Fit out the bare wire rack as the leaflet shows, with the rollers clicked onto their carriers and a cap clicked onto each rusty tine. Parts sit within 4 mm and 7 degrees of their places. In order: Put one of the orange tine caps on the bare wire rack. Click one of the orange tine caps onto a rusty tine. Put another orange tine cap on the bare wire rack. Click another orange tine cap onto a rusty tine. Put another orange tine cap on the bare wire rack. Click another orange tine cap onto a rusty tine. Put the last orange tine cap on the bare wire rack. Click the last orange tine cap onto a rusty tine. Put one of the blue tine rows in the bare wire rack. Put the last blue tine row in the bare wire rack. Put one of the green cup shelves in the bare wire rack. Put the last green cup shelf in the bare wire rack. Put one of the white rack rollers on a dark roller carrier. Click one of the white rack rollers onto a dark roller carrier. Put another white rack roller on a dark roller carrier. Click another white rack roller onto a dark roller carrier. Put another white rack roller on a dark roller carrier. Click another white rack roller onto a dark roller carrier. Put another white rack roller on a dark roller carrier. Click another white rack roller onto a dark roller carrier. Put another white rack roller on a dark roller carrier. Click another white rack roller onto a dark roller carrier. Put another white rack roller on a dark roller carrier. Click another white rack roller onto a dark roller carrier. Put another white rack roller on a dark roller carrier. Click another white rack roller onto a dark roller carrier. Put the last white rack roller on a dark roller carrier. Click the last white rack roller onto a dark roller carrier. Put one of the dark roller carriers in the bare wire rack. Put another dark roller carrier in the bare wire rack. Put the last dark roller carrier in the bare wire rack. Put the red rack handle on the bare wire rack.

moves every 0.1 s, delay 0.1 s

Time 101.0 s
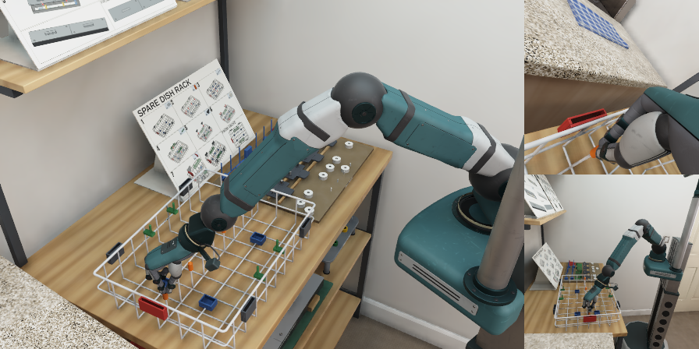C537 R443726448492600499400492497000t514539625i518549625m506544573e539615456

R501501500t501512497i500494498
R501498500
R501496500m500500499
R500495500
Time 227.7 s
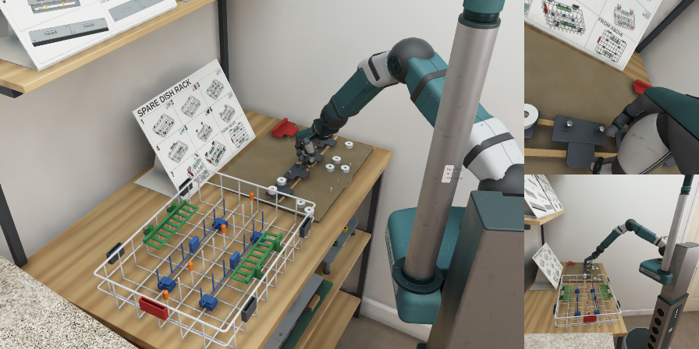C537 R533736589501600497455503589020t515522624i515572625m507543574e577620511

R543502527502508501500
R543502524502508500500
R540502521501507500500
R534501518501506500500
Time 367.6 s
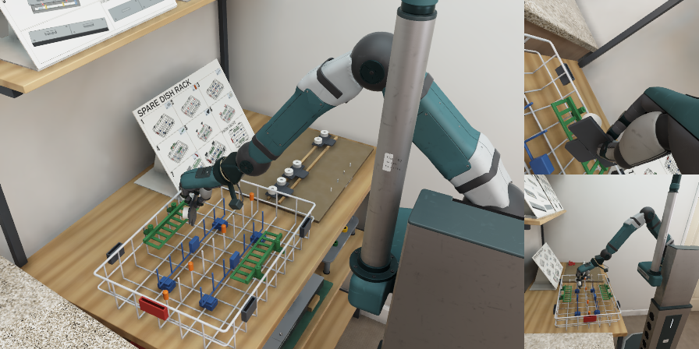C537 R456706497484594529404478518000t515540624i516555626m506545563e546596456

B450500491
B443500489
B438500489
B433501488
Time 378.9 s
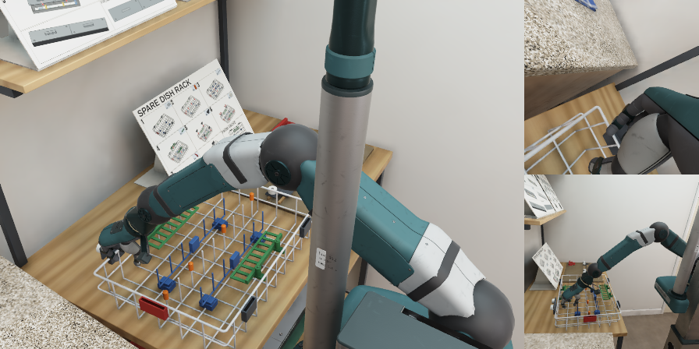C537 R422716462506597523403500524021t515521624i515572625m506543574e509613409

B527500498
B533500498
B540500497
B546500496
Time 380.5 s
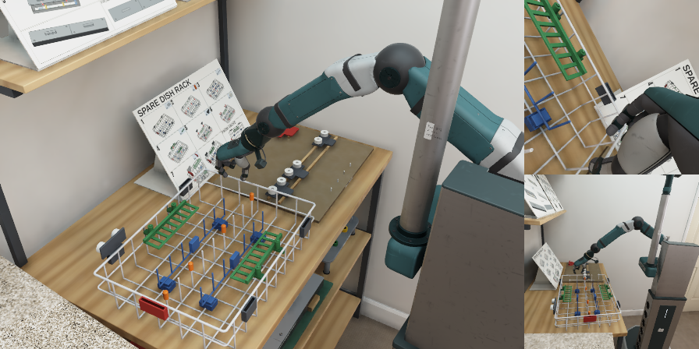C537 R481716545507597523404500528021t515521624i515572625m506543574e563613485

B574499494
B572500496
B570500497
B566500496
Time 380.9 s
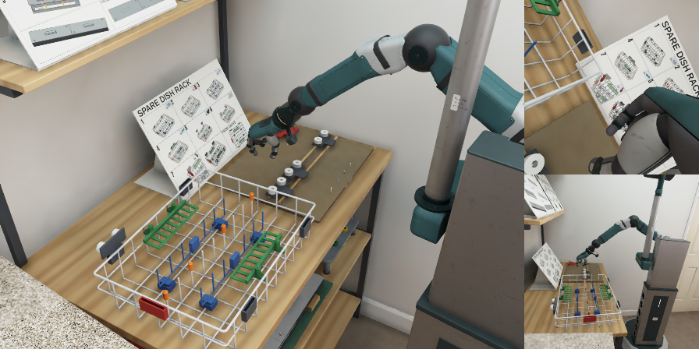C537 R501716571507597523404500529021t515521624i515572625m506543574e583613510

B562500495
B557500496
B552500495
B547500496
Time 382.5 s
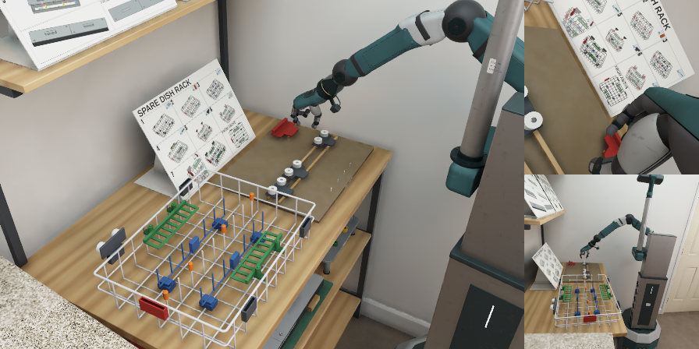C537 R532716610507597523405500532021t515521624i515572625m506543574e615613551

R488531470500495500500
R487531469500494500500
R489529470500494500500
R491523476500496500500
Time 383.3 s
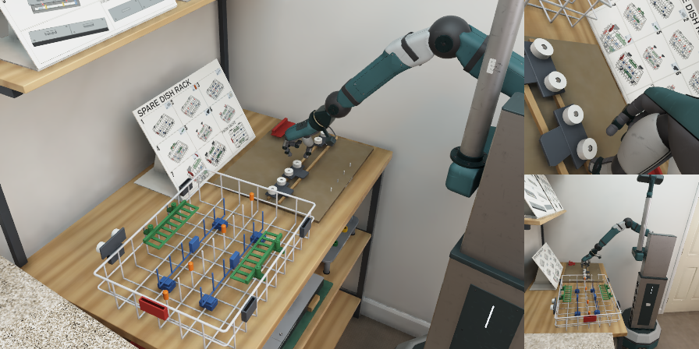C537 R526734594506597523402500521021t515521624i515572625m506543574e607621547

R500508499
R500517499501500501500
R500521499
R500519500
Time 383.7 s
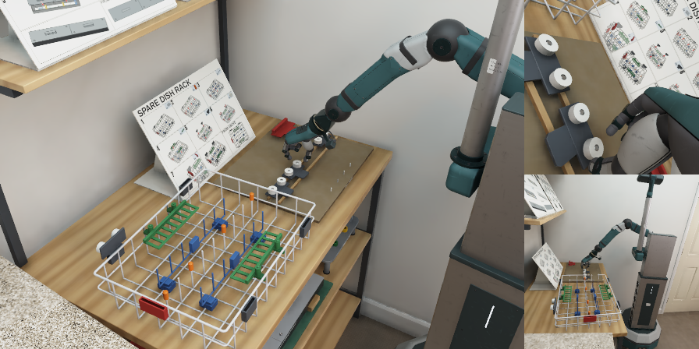C537 R526738593505597524402500521021t515521624i515572625m506543574e606623547

R500511500500500500500
hold
R500500499
hold
Rt500506500i500496500
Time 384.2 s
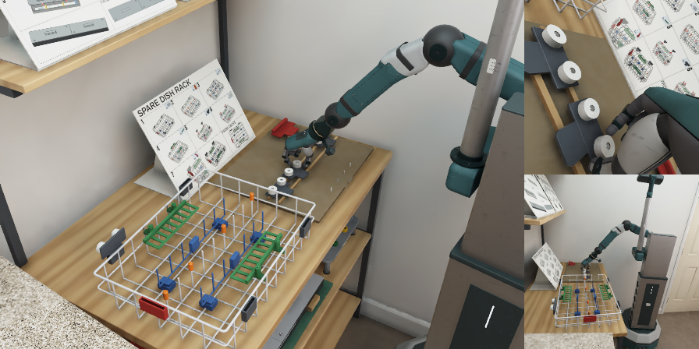C537 R525742593505597524402500521021t515521624i515572625m506543574e605627548

hold
R501500501t500506500i500496500
Rt500505500i500496500
Rt500505500i500496500
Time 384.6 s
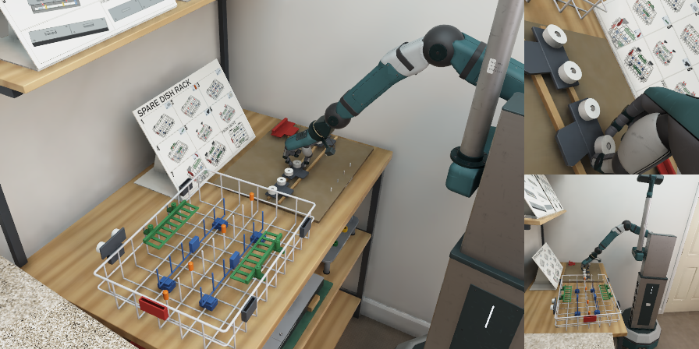C537 R526742593505597524402500521013t515527625i516568625m506543574e605627548

Rt500504500i500495500
Rt500505499i500495499
Rt501515495i502485495m500500498
Rt503525490i504476490m500500497
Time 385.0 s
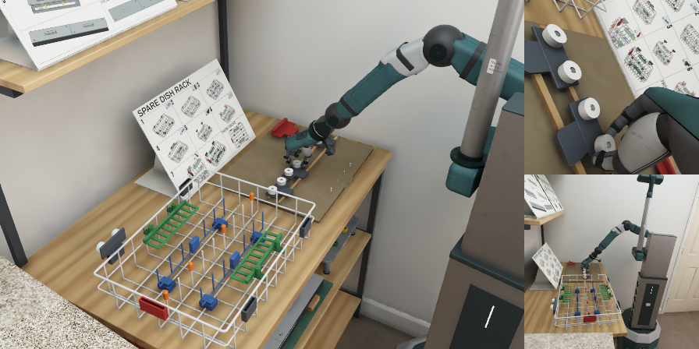C537 R526742593505597524402500521010t515530625i515566626m506543574e605627548

Rt503527489i504474489m500500497
Rt503528489i504473489m500500497
Rm500500497
Rm500500497
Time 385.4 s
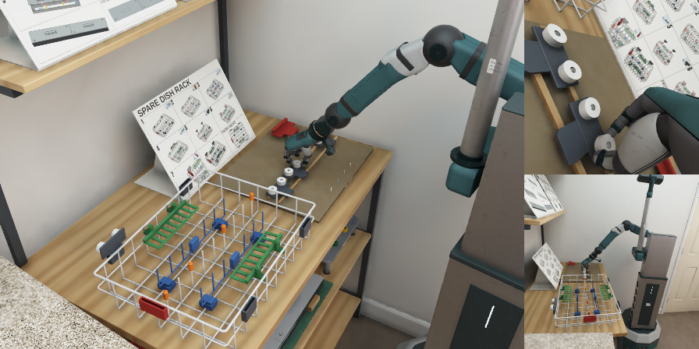C537 R526742593505597524402500521008t515531624i517565625m507544570e605627548

Rm500500497
hold
Rt507527489m500500497
R500500499
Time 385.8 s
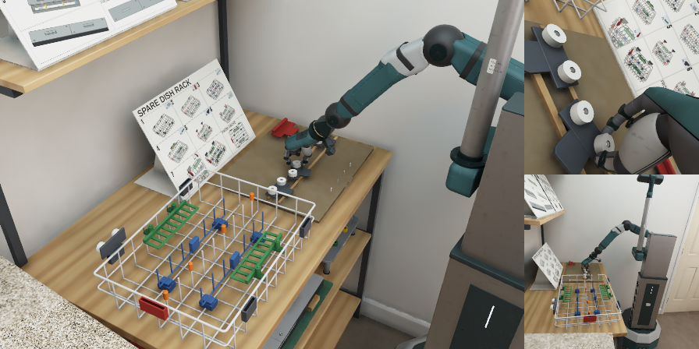C537 R526742593505597524402499521008t512531624i521564625m507544567e605626548

hold
R500499499t509527489m500501498
hold
R500499500
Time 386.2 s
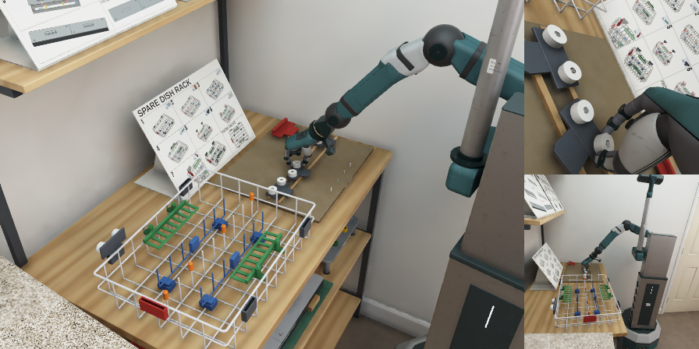C537 R526742593505597524402500521008t514531624i521564626m507544564e605626548

hold
hold
hold
R501485500498502500500t507528489i499472488
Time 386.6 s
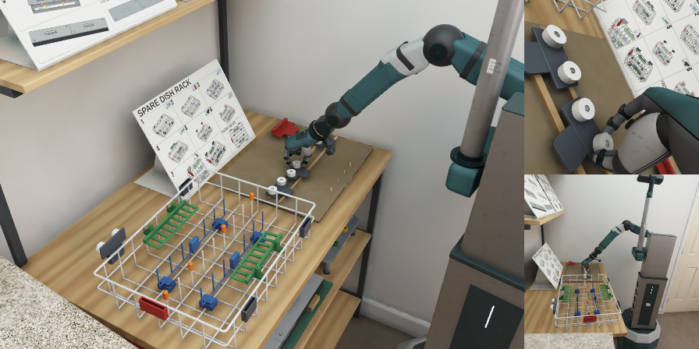C537 R526742593505597524402500521008t516531624i521565626m507545563e605626548

R503474500496505500500
R506476501490512499500
R510490501484519498500i503474489
R511498502482523498500
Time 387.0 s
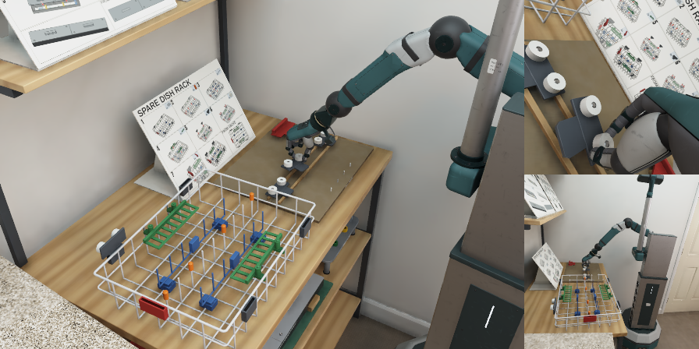C537 R528734593508599513405503532008t521531624i516565625m507545563e607621547

R512500502482524497500t500527489
R512499501483525497500
R512499501484525497500i501472488
R513500501485526496500
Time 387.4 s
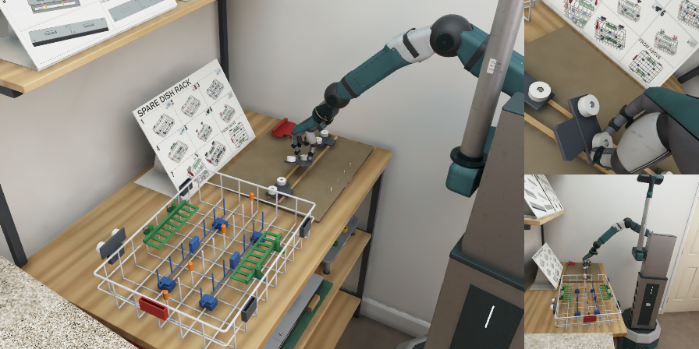C537 R532734592511598485422518560008t520531624i519565626m507545563e608621549

R513501502485526496500
R513501501486526495500i495471487
R513500500487526495500t506526489
R513500500488527494500
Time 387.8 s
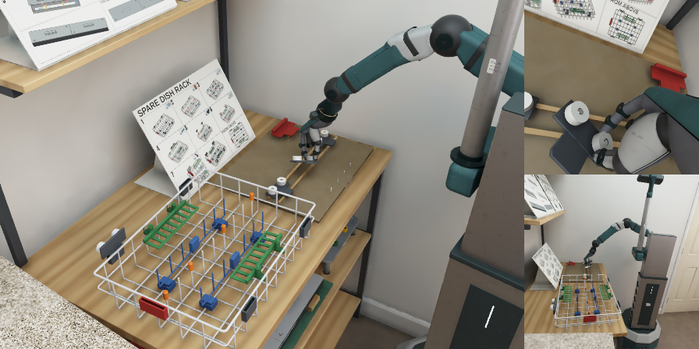C537 R537734592507592462450536579008t516532624i522565626m507545563e609622551

R514501500488527494500t507527489i500472488
R514501499489527493500
R514501499490527493500t502526489i503473489
R514501498491527492500t498526490i505474490
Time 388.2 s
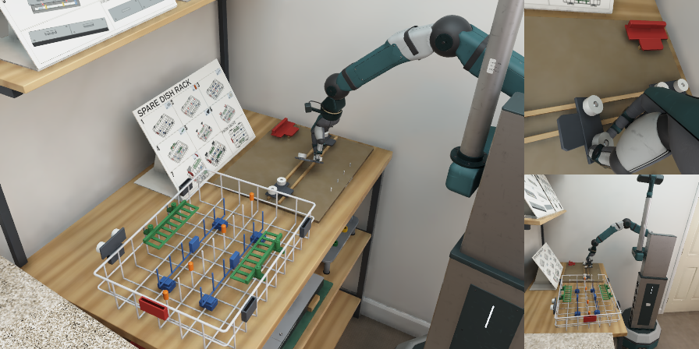C537 R543734591496584447487553584007t524532624i515564625m507545563e610623553

R513500498492528491500
R513500498492528491500t495525490i502473488
R514500498493528490500t498526490i497471487
R514500497494527489500t503526489i494471486
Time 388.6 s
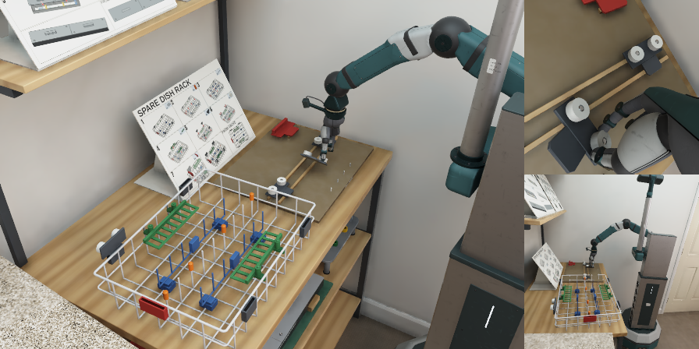C537 R548735590483579441526561575007t516532624i529563626m507545563e611624554

R514500497495527489500t509526489
R513500496496527488500t509527489i500473488
R513500496497527487500t504527489i505475490
R513499495498526486500t499527489i502474489
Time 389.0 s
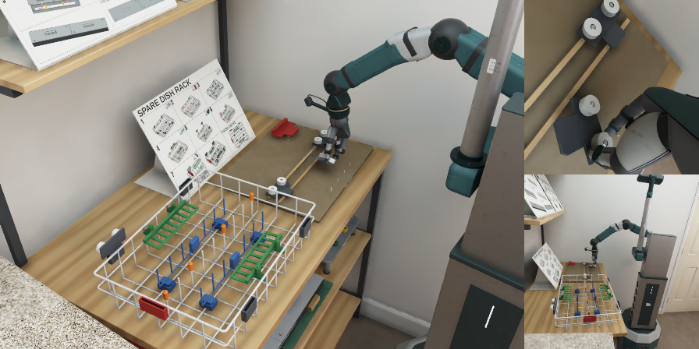C537 R553735589474579445562558553008t523531624i522564625m507545563e611625555

R512499495499526486500i495472487
R512499495500526485500
R512500495500525484500
R512499494501525483500t504527489i501473488
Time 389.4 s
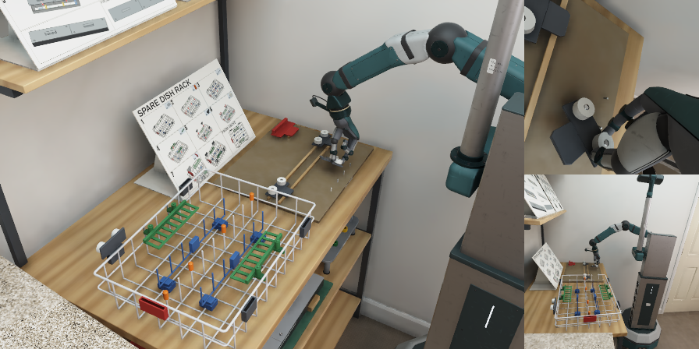C537 R558734587471584454587543524008t520531624i518565625m507545563e610628556

R511499494502524482500
R511499494503524482500t501527489i504474490
R512500495504523481500
R511499495505522481500
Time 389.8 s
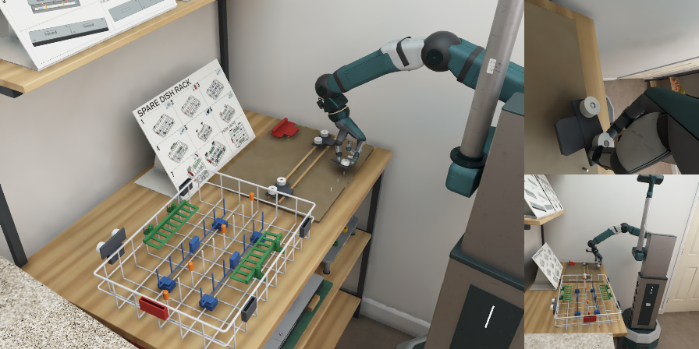C537 R563735585480592466598519493008t523531624i515564625m507545563e608634556

R510501495506520481500t498526490
R507507496505515485500
R505513497504510490500
R503511498502505495500
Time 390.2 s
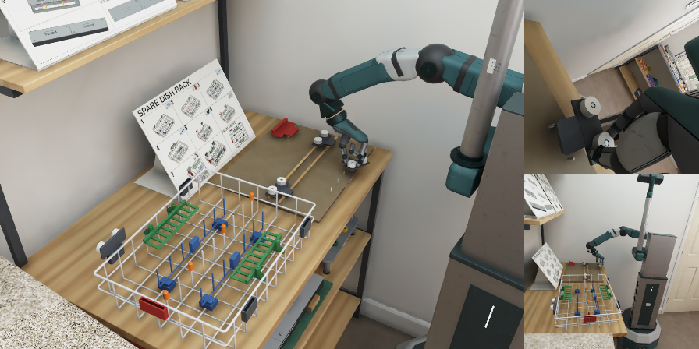C537 R567736584495597477595498468007t522532624i515565625m507545563e606642556

Rt497525490i505473489
hold
R500499500500500500500
hold
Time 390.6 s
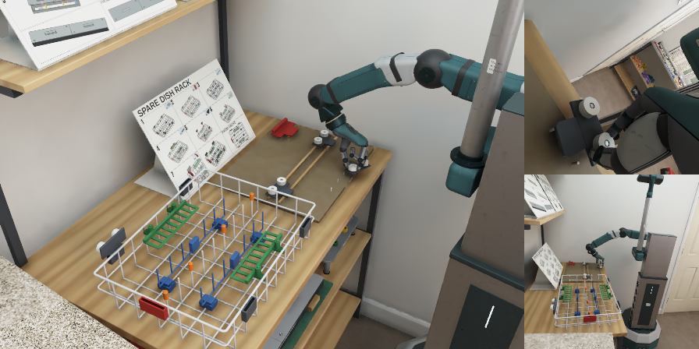C537 R568738584497598478594495466008t521532624i515565625m507545563e605645556

R500500500t497525490
hold
hold
hold
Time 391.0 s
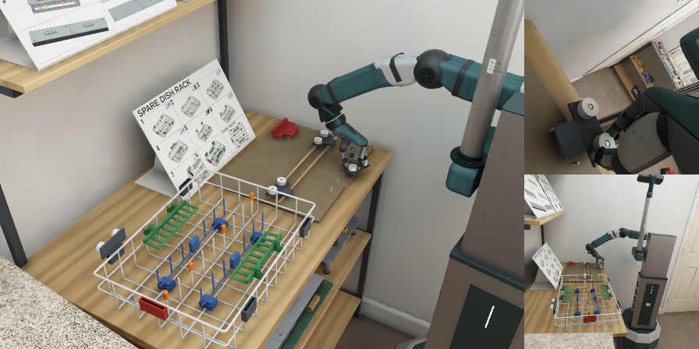C537 R568738584497598478594495466008t519532624i515565625m507545563e605645556

hold
hold
Rt498526490i505472488
R500495499
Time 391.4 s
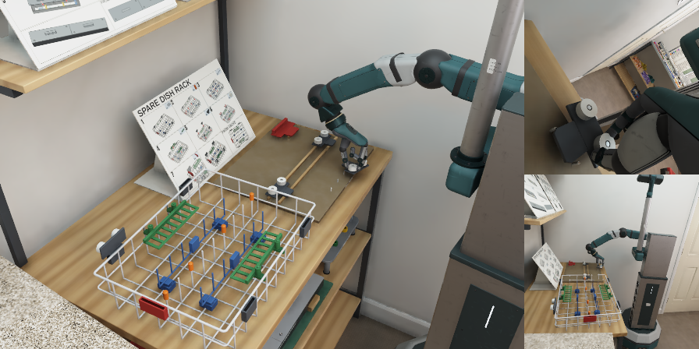C537 R568738584497598478594495466008t518532624i515565625m507545563e605645556

R499484498
R495477492501499500500
R486481481503497500500t505526490
R480491472504496500500
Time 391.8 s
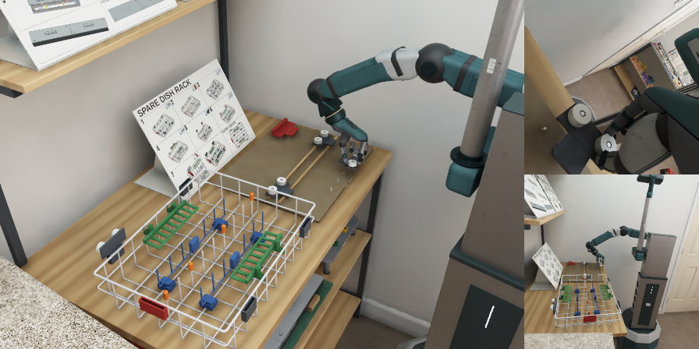C537 R566732582497598479594496467008t512531624i517564625m507545563e605641555

R480497471504496500500
R485499478503497501500
R493499489
hold
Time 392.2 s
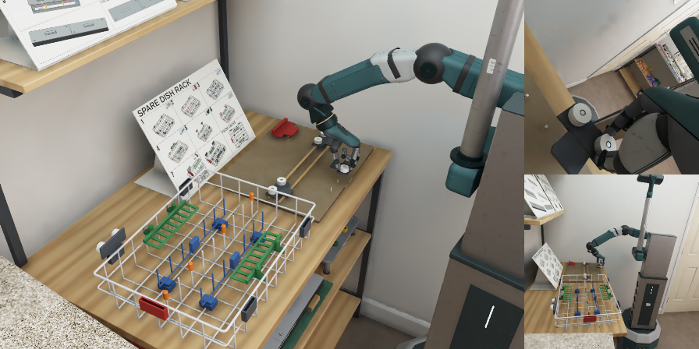C537 R559731572497599484596498471008t513531624i517564625m507545563e601638548

Rt506527490
hold
hold
hold
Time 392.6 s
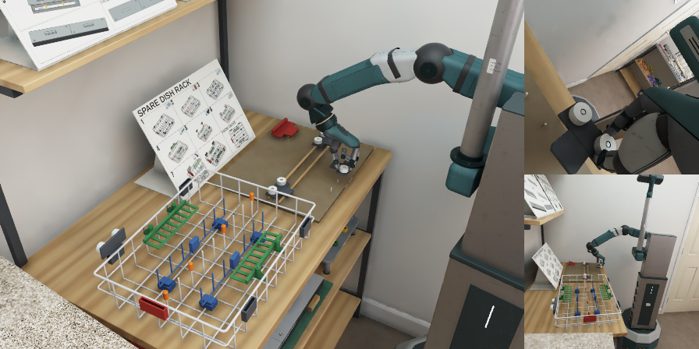C537 R559731572497599484596498471008t514531624i517564625m507545563e601637547

R500500500500500500500
B501500501
B503500503
Rt506527489i503473489 B505500507
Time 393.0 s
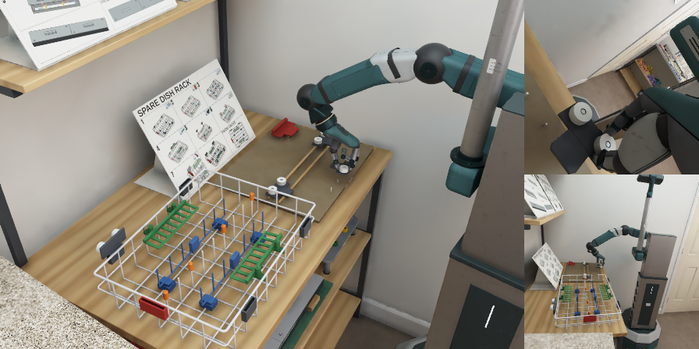C537 R559731572497599484596498471008t514531624i517564625m507545563e601638547

B506500510
B508500513
B509500514
B510500516
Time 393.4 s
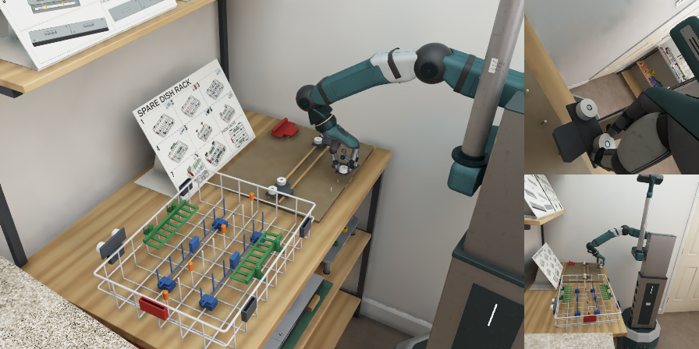C537 R558731571498599484597498474008t519531624i515564625m507545563e601638547

Rt500526490 B510500516
B511500517
B510500516
B509500514
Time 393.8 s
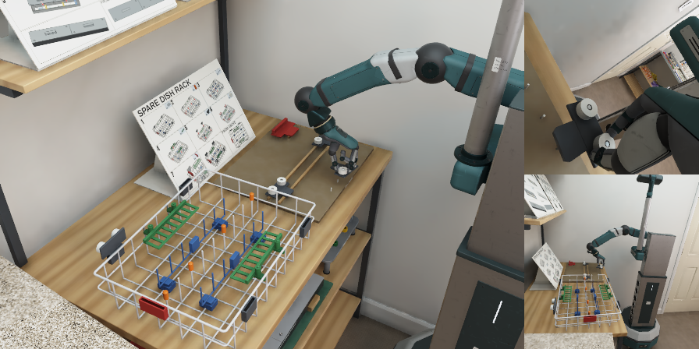C537 R557731569498599484598498479008t519531624i515564625m507545563e601638548

Rt499526490 B507500511
B506500509
B504500506
hold
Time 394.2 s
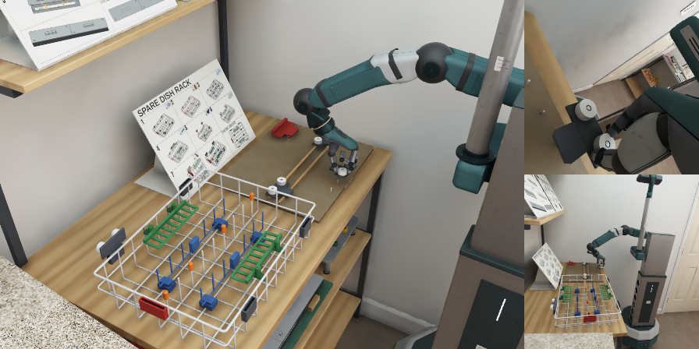C537 R557731568499599484598498482008t518531624i515564625m507545563e602638548

hold
hold
hold
hold
Rt499526490
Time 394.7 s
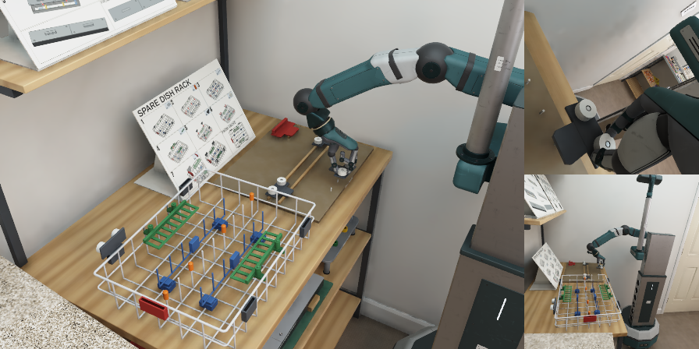C537 R557731568499599484598498482008t517531624i515564625m507545563e602638548

hold
hold
hold
hold
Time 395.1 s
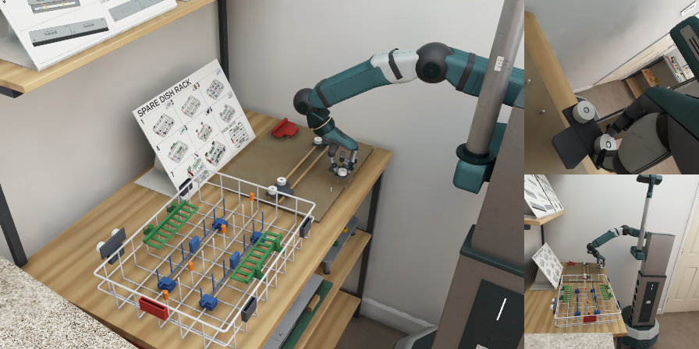C537 R557731568499599484598498482008t515531624i515565625m507545563e602638548

hold
hold
hold
hold
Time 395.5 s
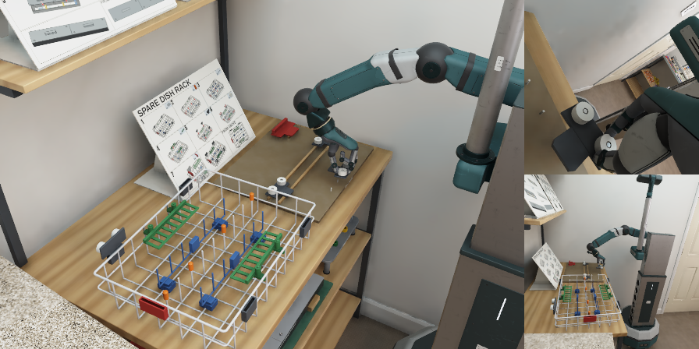C537 R557731568499599484598498482008t514531624i515565625m507545563e602638548

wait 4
R497506492499497501500t504526490
R495513485498494501500
R495519485499495501500
R497519492499497501500
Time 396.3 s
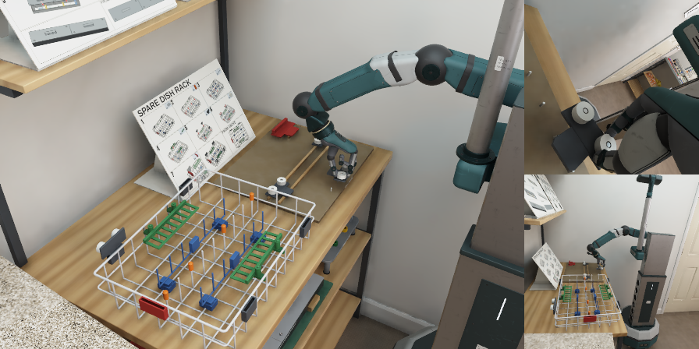C537 R556733565499598483599499486008t515531624i515565625m507545563e601639547

R499513497
hold
hold
hold
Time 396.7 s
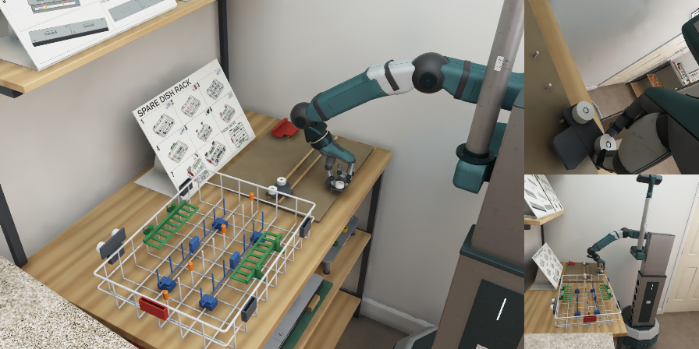C537 R555739563499598482599499489008t515531624i515564625m507545563e600643545

R501500500502502500500
R501500500503503500500
R500500499503504500500
R500501499503504499500
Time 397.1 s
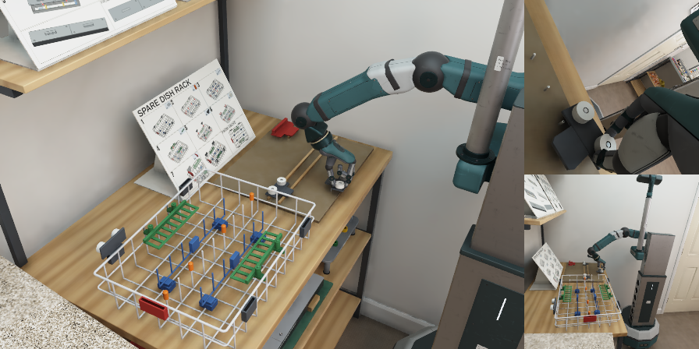C537 R555739563498599484599500486008t515531624i515564625m507545563e600642545

R501501499503504499500
R501502500503504500500
R501506500
R500510500
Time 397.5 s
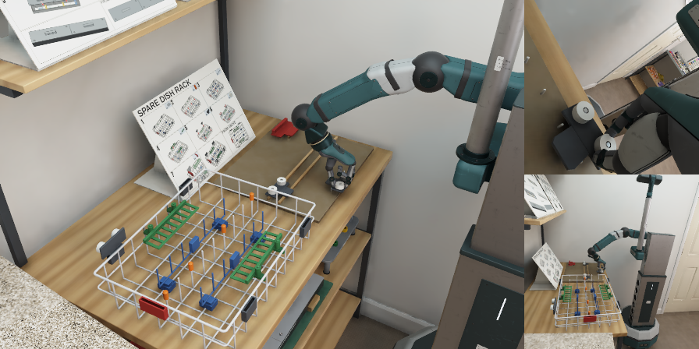C537 R555740563498599489598500481008t515531624i515564625m507545563e600642545

R498511501500500500500
R497509501
R498505501
hold
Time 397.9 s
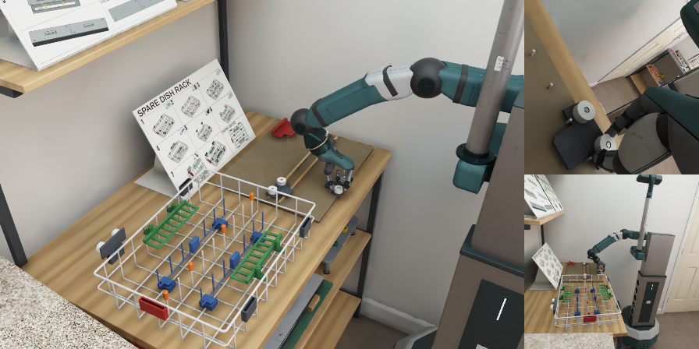C537 R554744563498599489598499481008t515531624i515565625m507545563e599646545

hold
Rt502520493i503479492
Rt501507498i501493498
Rt500499500i500501500
Rt500497500i500503500
Rt500495500i500504500
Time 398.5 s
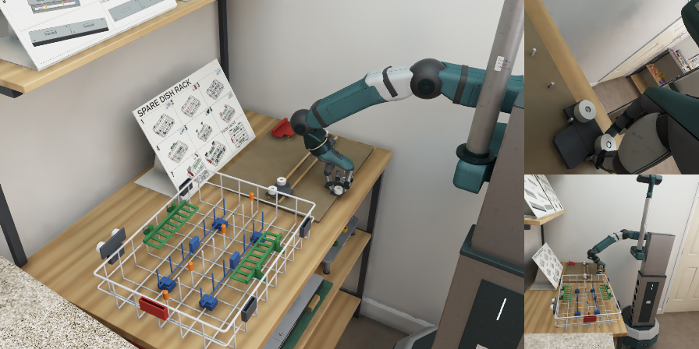C537 R554744563498599489598500481010t515530624i515566625m507545563e599647545

Rt501491500i501506500m500499505
Rt501491500m500500506
Rt501492500i500501500m500500506
Rt500497500m500500506
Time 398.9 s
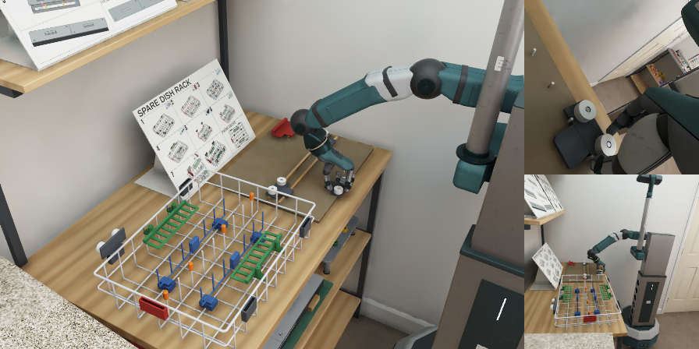C537 R554744563498599489598500481021t515522624i516572625m507544567e599647545

Rt500501500m500499505
Rt500503500
hold
hold
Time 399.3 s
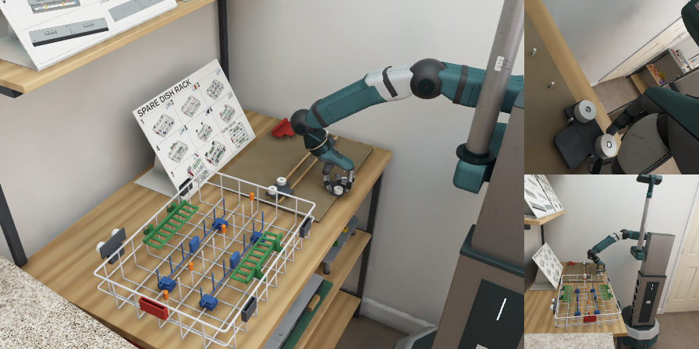C537 R554744563498599489598500481022t515521624i515572625m507543573e599647545

R501487500499498503500
R502476501498494507500
R504478502496489514500
R507489502495483519500
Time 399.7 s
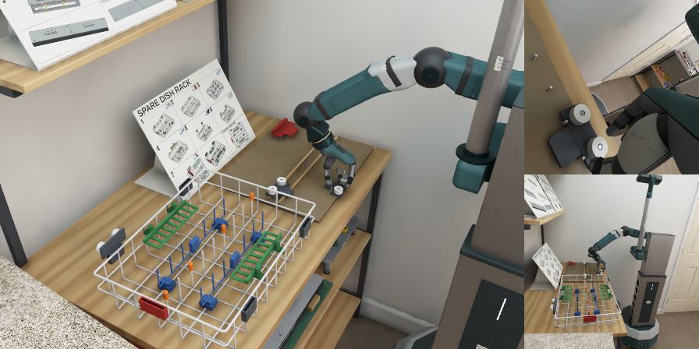C537 R554738564492599487599506486020t515522624i515571625m507543573e600639545

R507494502495480521500
R507494502496479521500
R507495503498478521500
R507495502500477520500m500500501
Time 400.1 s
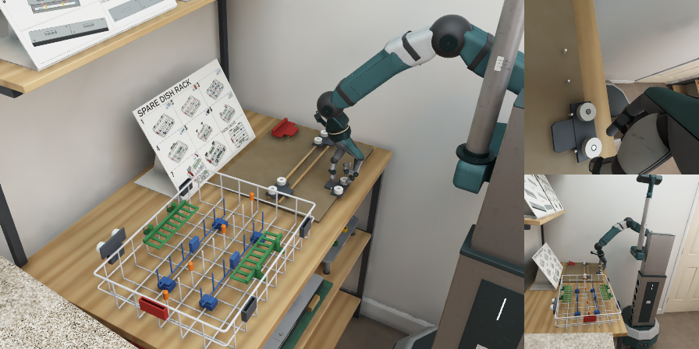C537 R556736564469592475593535512020t515522624i515571625m507543573e607620545

R506495502502477520500
R505495502504476519500
R505495502505476518500
R505495502507476517500
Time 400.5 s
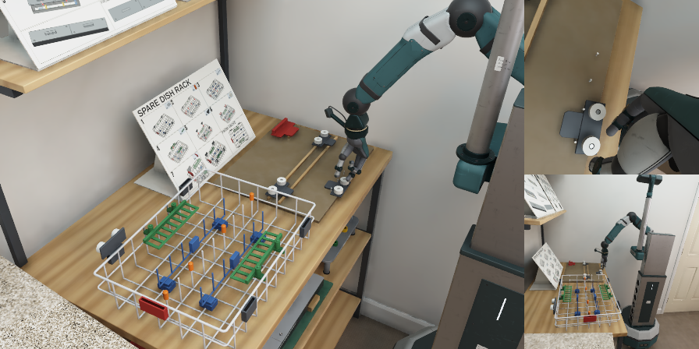C537 R558733565455582465570557542020t515522624i515571625m507543574e615607545

R505496502509476517500
R505497502511476516500
R505498502512477515500
R503499501514477514500
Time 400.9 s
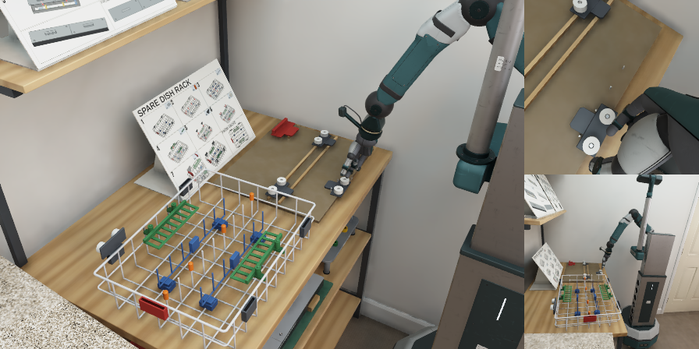C537 R560732566450576458537562569020t515522624i515571625m507543574e620600545

R503501501515478513500
R502503501516479512500
R502504500515482510500
R501504500514484508500
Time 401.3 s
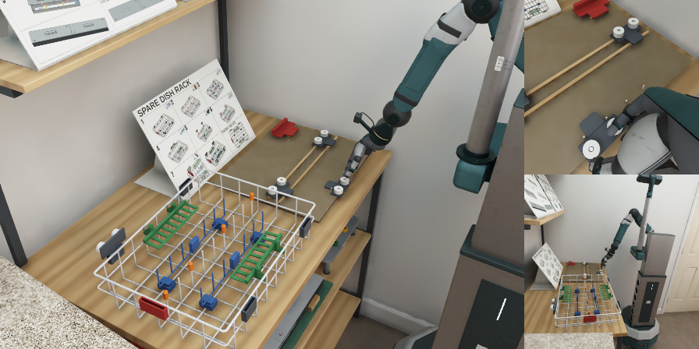C537 R561732566450576459502549587020t515522624i515571625m507543574e622599545

R501504500513486507500
R501504499513487507500
R501504499513488507500
R500504499513488506500
